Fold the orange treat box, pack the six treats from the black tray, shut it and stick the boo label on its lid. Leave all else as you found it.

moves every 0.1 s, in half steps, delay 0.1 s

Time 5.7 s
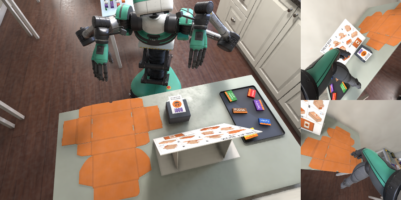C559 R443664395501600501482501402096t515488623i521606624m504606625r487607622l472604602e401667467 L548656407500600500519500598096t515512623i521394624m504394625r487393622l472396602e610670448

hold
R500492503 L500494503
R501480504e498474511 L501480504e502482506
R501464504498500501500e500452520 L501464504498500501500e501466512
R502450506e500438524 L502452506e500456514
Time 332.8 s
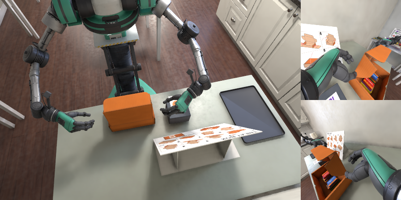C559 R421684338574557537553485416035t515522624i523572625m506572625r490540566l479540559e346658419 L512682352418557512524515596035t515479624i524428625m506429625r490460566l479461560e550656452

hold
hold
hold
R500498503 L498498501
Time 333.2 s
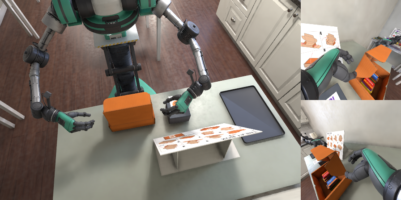C559 R421685338574557537553485416035t515522624i523572625m506572625r490540566l479539560e346658419 L512682351418557512524515596034t515478624i524428625m506429625r490460566l479461560e550656452

R500498503 L498498501
R501498502 L498498501
hold
hold
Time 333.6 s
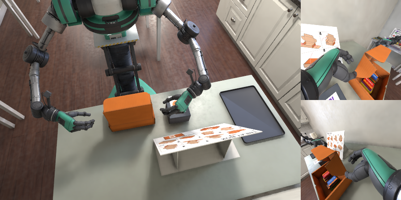C559 R421684338574557537553485416035t515522624i523572625m506572625r490540566l479539560e346658419 L511682352419557512524515596034t515478624i524428625m506429625r490460566l479461560e550656452

R492522489494484516500t500498500i500501500m500502500 L491466509484508482500t500502500i500498500m500498500
R484546477489468533500t500494500i500505500m500506500 L480434517469514463500t500507500i500493500m500492500
R486556473485462538500 L474420519463516458500t500513500i500487500m500487500
R494560477485464538500 L474422519461518459500t500513500i500487500m500486500e530458518
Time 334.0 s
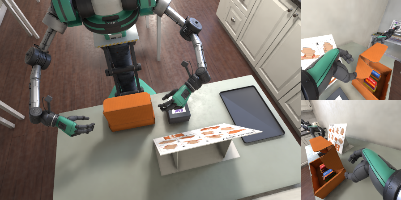C559 R419691336558569543567490426042t515519624i523575625m506575625r490540566l479539560e352656413 L509673354431572507534523591043t515482624i524424625m506424625r490460566l479461560e554653454

R511558487488472531500 L475422520460518457500
R526556499492480523500 L474422521461518456500
R547560511495490513500 L464428518465514458500
R563558516 L453436514471510459500
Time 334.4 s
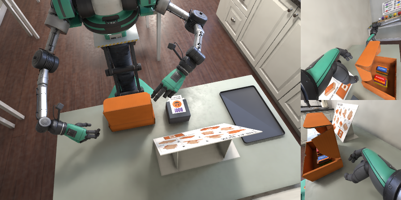C559 R423706335534581547581500442046t515516624i523577625m506578625r490540566l479539560e368653404 L503656357462592488556533576065t515493624i524413625m506412625r490460566l479461560e560642458

R567558521498500501500e524524503 L441456503483504466500
R562552522e521520505 L427476491495494472500
R547538525 L409500479508484480500
R529520526 L395516470516476484500
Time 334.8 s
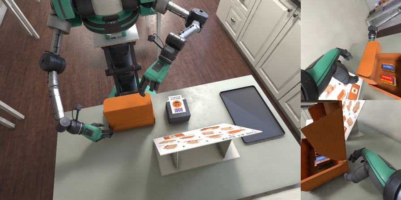C559 R435717339533582547581500442046t515516624i523577625m506578625r490540566l479539560e372657404 L491650356482597482561525575065t515493624i524413625m506412625r490460566l479461560e558638452

R510508517 L384524465521472485500
L378524464521468485500e401474403
L377524462521468485500
Ri501499501 L388524464520470483500
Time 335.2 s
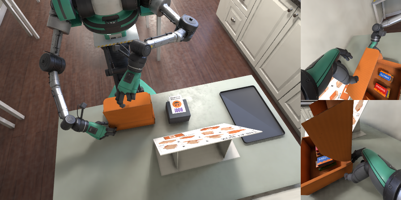C559 R437719342534582546581500442047t515516624i523578625m506578625r490540566l479539560e370660406 L467655349496600495545506589065t515493624i524413625m506412625r490460566l479461560e542634432

L429516480512482489500
hold
L501500502500498500500
R504498502
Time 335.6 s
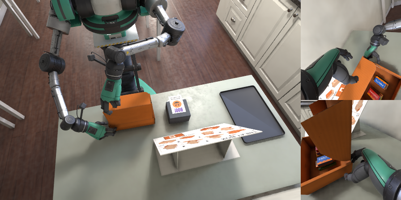C559 R437719342534582546581500441047t515516624i524578626m506578625r490540566l479539560e370660406 L454658345502600503535496594065t515493624i524413625m506412625r490460566l479461560e524630422

hold
Ri500499499 L497504500
L497524502503500500500
Ri499499499 L496546508506502498500
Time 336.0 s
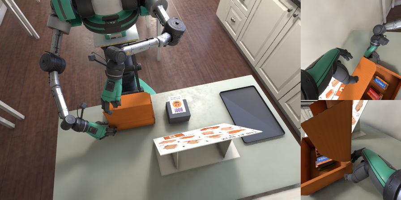C559 R437719342534582546581500442047t515516624i524577625m506578625r490540566l479539560e371660406 L454660345502600504535496594065t515493624i524413625m506412625r490460566l479461560e524631422

L497556510509502496500
L495554513512500496500
L495546523510500497500
L494542536506500498500e512512506
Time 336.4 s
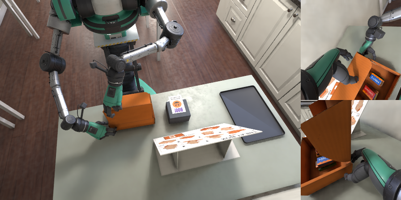C559 R437719342534582546581500442046t515516624i523577625m506578625r490540566l479539560e371660406 L453671349504599512535487593066t514494624i524413625m506412625r490460566l479461560e523636422

Ri500500501 L494536543503500498500t501500500
L494534546500500500500
L494536546495500503500
L495538545489500505500
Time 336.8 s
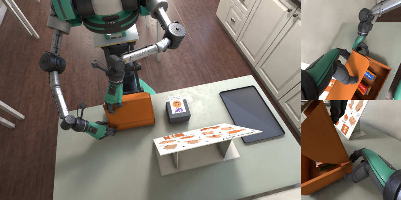C559 R437719342534582546581500442046t515516624i523577626m506578625r490540566l479539560e371660406 L452679358504599511535488593067t515494624i524412625m506412625r490460566l479461560e528640425

L495542545485500506500
L495542545479502508500t500499501i500502501
L497542541477502509500
L498542536477502509500i500504501
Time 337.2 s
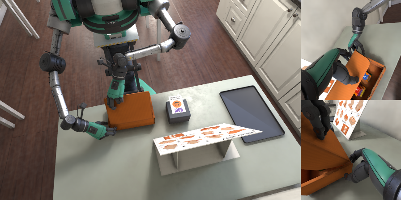C559 R437719342534582546581500442046t515516624i523577626m506578625r490540566l479539560e371660406 L451687366499600495535505593069t516495625i523410625m506412625r490460566l479461560e536647432

L497540530478500511500i500502500m500501500
L499538526480500510500t499492500i500504500m500504500r500500499l500500499
L499524516486502505500r500500498l500500498
Lt500494500
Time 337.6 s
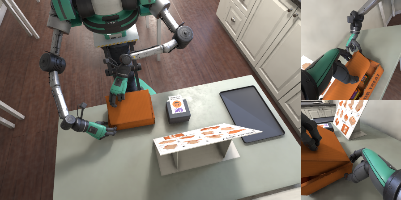C559 R437719342534582546581500442046t515516624i523577626m506578625r490540566l479539560e371660406 L450694371493598480535521591064t515492625i523411625m506415625r490460565l479461559e541654440

Lt500495500i500506500m500502500r500499498l500500498
Li500505500r500499498
hold
Lr500500498l500499498
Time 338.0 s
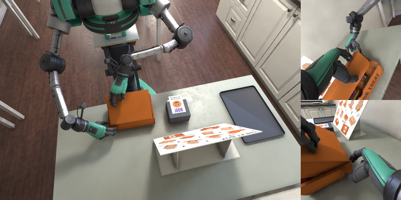C559 R437719342534582546581500442046t515516624i523577626m506578625r490540566l479539560e371660406 L450694371493598480535521591062t516491625i523412625m506416625r490459563l479461557e541654440

L500502500r500500497
L501512504497500502500t499498500i500503501l501499498
L501522512491500504500t499500499i500502500m500499500r500499498e510512515
L500528514491502504500r500499500
L500530514494502502500t499501500i501501500r500500501l500500501
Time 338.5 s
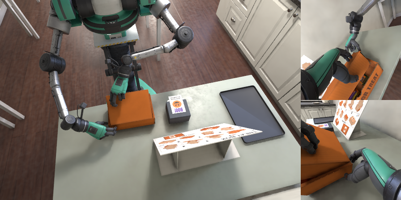C559 R437719342534582546581500442046t515516624i523577626m506578625r490540566l479539560e370660406 L450697372491597476535526590062t516491625i523412625m506416625r490459560l479460554e542656442

L501528512t499501500m500499500r499501502l500501502
L501528512503500498500r499501502
L504516512519500492500i500501500r500500502l500501502
L506502515536500484500t500501500r500500502
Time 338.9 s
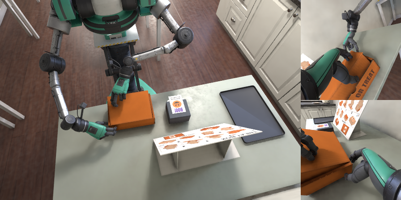C559 R437719342534582546581500442046t515516624i523577626m506578625r490540566l479539560e370660406 L450702375490596474535527590066t515493624i524411625m506414625r490459562l479460556e542658444

L506500515542500483500t500501500m501500500r500501503l500501502
L507510517538500485500i500502500r500500502l500500502
L507516513529500489500r500500502
L506516508517500493500
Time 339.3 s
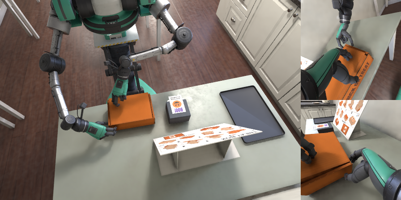C559 R437719342534582546581500442046t515516624i523577626m506578625r490540566l479539560e370660406 L451704379501600501536498593067t515494624i524411625m507413625r490460565l478461558e539654438

L502514503508500497500i499503500r500500501l501500501
L501516502503500498500m499500500
L501512502i500501500
Li500499500m499500501
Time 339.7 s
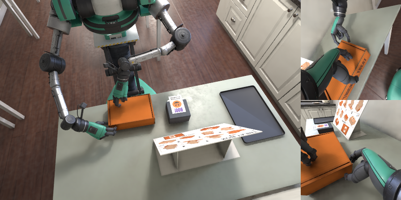C559 R437719342534582546581500442046t515516624i523577626m506578625r490540566l479539560e370660406 L452707380504600509536490593065t515494624i523414625m506413625r490460566l479461560e537654436

L501508502
hold
R499498498 Li501498500
R485478486 L503500500
R471452474500502500500 L504488502i501498501m500499502
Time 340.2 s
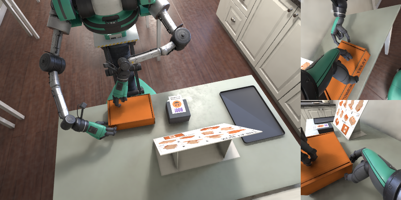C559 R437718342534582546581500442046t515516624i523577626m506578625r490540566l479539560e370659406 L452707380504600509537491593065t515494624i523413625m506413625r490460566l479461560e537654436

R463428475 L507468507492498503500e519484506
R461414486t500502500i500497500m500498500 L513446511479498508500t500498500i500503500m500502500
R467424502492496499500t500508500i500491500m500492500 L525440507467490512500t500495500i500509500m500508499
R478444513480492497500t500512500i500489500m500488500 L534444500458482513500i500510500m500510499
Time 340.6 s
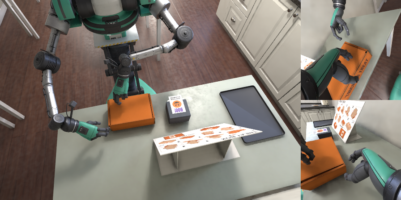C559 R430705337534582546581500441046t515516624i523576626m506577625r490540566l479539560e365654405 L454700381501600502536498593066t515493624i524412626m506412626r490460566l479461560e541651439

R487460527465484496500t500511500i500493499m500490500e439496531 L540450491453476514500t500495500i500504500m500505500
R490466534452480495500t500504500i500496499m500495500e430500543 L540456484453474514500t500496500i500504500m500504500
R492476540448478493500i500497500e433506550 L525472487468482510500t500496500
R494484543447476491500t501509497i500493499m500495498r500500498l500500498e443510551 Lt500501500i500501500m500501500
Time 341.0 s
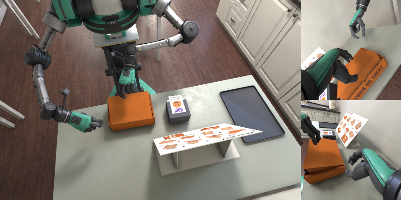C559 R426694342533592523587481454023t515527625i523566625m506566625r490540566l479539560e348654414 L463688378494594466517535592051t515487624i524421626m506421626r490460566l479461560e550653450

R497486541447476491500t500502500i501500500m500499500r500499500l500500499e450506550 Lt500493499i499504499m500504499r500500499l500500499
R497490537451480493500 Lt500499500i500500499m501500500r500500501l499500500
R497494524470488497500i500503501r500500501l501500501 Lt500495500i500502500m500502500r500500499l500500499
R500498510489494498500 Lt500501500i500498500m500499500r500500501l500500501
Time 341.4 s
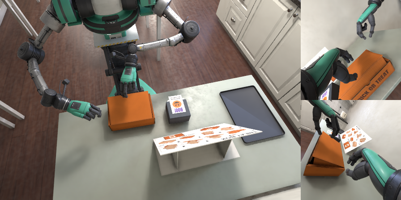C559 R425691349536593494591463480020t515530624i524564625m506564625r490540566l478539559e339654423 L463688378494593463515537592045t515483624i524424625m506424625r490460566l478461559e550654450

Lm500499500l501500500
Lt500501500
hold
hold
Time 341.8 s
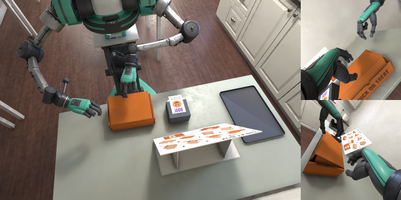C559 R425691350537593492591462482021t515529625i523565626m506564625r490540566l479539560e339655423 L463688378494593463515537592046t515484624i523423625m506423625r490460566l479461560e550654450

L503508508524494495500
L503520515549490492500
L503524518556490492500
L503524518551492493500
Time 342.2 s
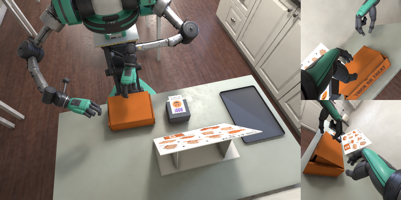C559 R425691350537593492591462482021t515529625i523565626m506564625r490540566l479539560e339655423 L463690380497598480512520597046t515484624i523423625m506423625r490460566l479461559e548653447

L502530516535496494500
L500534514515498497500e493504493
L500540514504498499500e500508503
L498538511
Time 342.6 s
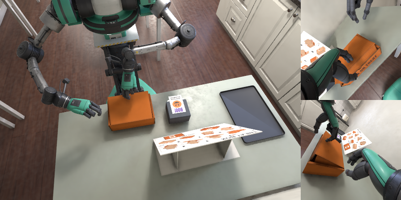C559 R425691350537593492591462482021t515529625i523565626m506564625r490540566l479539560e339655423 L464697385501600507509493599046t515484624i523422625m506423625r490460566l479461559e544653442

L499538508
L499536506
L501528504
L500520503
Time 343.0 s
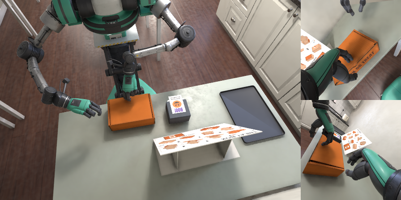C559 R425691350537593492591462482021t515529625i523565626m506564625r490540566l479539560e339655423 L463705386501600507508493599046t515484624i523422625m506423625r490460566l479461559e544656444

L500518503
L500520503
hold
L501518504i501499501
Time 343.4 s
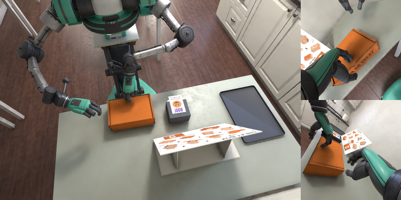C559 R425691350537593492591462482021t515529625i523565626m506564625r490540566l479539560e339655423 L463708386500600505508495600045t515484624i523424624m506424624r490460566l479461559e544657445

Li501498501m500498501
L501518504506502498500
hold
Li501497502m500497502
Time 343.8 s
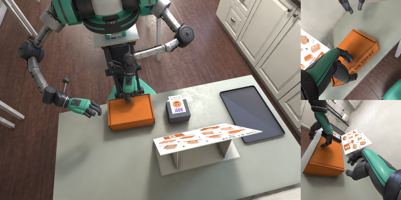C559 R425691350537593492591462482021t515529625i523565626m506564625r490540566l479539560e339655423 L463708386500600504509496600044t515484624i523424625m506424624r490460566l479461559e544657445

hold
Lm501496502
Li502496501
hold
Li502495501m500495501
Lm500495501
hold
Li502495501
Lm500495501
Li502494501
hold
Li502494500
hold
Li502494500
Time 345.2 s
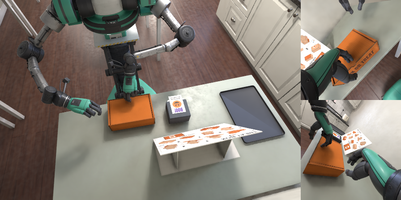C559 R425691350537593492591462482021t515529625i523565626m506564625r490540566l479539560e339655423 L463707386500600504509496600046t515484624i524423625m506422625r490460566l479461559e544657445

hold
Li502494501
hold
hold
Li502493501
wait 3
Lm500496502
hold
hold
L500512503
L498504501
L500496500i502494501
L500490500m501498501
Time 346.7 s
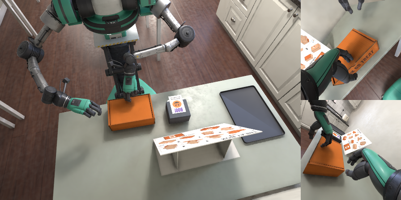C559 R425691350537593492591462482021t515529625i523565626m506564625r490540566l479539560e339655423 L463707387501600506509494599048t515484624i525419626m506421626r490460566l479461559e544656444

L499484498i500501500
L500482500i498505499m500502499
L500488500i498506499m500503499
R500500500
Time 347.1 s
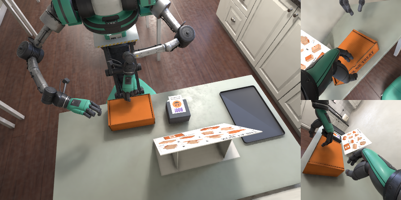C559 R425691350537593492591462482021t515529625i523565626m506564625r490540566l479539560e339655423 L463704387501600507509493599049t515484624i525420626m507420626r490460566l479461559e544655444

hold
hold
L507472490496498501500t500503500i500497500m500498499
L521446478488498501500e518474502
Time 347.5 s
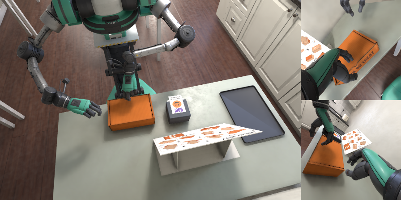C559 R425691350537593492591462482021t515529625i523565626m506564625r490540566l479539560e339655423 L463703386501600507509493599047t515484624i524422625m507422626r490460566l479461559e544655444

L541446461475496503500e533472518
L554460452466494504500e539480534
L540478467477496502500
L516492488490500500500
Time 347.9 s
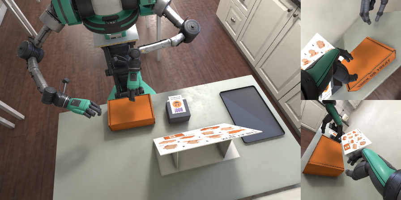C559 R425691350537593492591462482021t515529625i523565626m506564625r490540566l479539560e339655423 L473693377499599487505513599052t515486624i524420625m507420625r490460566l479461559e551650448

hold
hold
hold
Lt500503501i499496501m499504499
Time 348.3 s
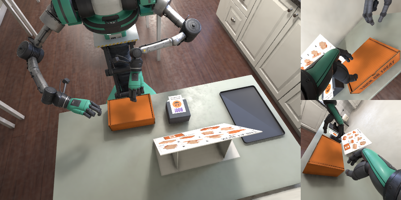C559 R425691350537593492591462482021t515529625i523565626m506564625r490540566l479539560e339655423 L473692376500599486506514599052t515486624i524420625m507420625r490460566l479461559e551650449

Lt500511501i497488501m498517489
Lt500519500i494480500m498531472
Lt500521498i494480497m500531458
Lt500516498i494488497m500516465
